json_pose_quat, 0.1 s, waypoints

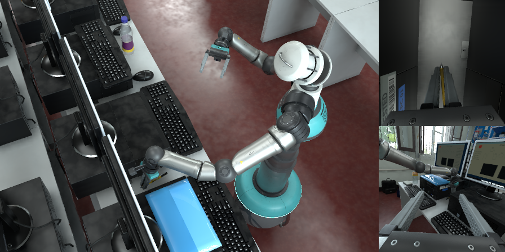R 401 -54 1052, -5 100 -7, 100 5 4, 80. L 518 440 813, 20 16 -97, 80 -59 6, 7. Camera 120 1099 2374, 17 -54 -83, -94 -34 3
{"right": {"position": [0.401, -0.054, 1.052], "rotation": [0.485, -0.495, -0.538, -0.480], "gripper": 0.080}, "left": {"position": [0.518, 0.440, 0.813], "rotation": [0.027, -0.884, -0.450, -0.125], "gripper": 0.007}}

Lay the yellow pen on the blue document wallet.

{"right": {"position": [0.401, -0.054, 1.051]}, "left": {"position": [0.517, 0.440, 0.819], "rotation": [0.026, -0.884, -0.450, -0.124], "gripper": 0.000}}
